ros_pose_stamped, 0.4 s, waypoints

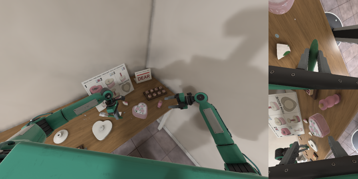R 568 -196 179, 14 82 -56, -29 -51 -81, 75. L 444 172 114, -28 -30 -91, -95 -3 30, 21. Base. Camera 133 10 779, 67 8 -74, 12 -99 0
right_pose: {position: {x: 0.5682, y: -0.1960, z: 0.1793}, orientation: {x: -0.868, y: 0.164, z: 0.010, w: 0.468}}
right_gripper: {position: 0.0749}
left_pose: {position: {x: 0.4442, y: 0.1725, z: 0.1137}, orientation: {x: 0.719, y: -0.662, z: 0.001, w: 0.211}}
left_gripper: {position: 0.0214}
base: {forward: 0.0000, left: 0.0000, turn_left: 0.000}

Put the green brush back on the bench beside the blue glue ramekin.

right_pose: {position: {x: 0.5683, y: -0.1960, z: 0.1792}, orientation: {x: -0.868, y: 0.164, z: 0.010, w: 0.469}}
left_pose: {position: {x: 0.4466, y: 0.2645, z: 0.1253}, orientation: {x: 0.864, y: -0.488, z: -0.031, w: 0.123}}
left_gripper: {position: 0.0000}
base: {forward: 0.0002, left: 0.0000, turn_left: 0.000}
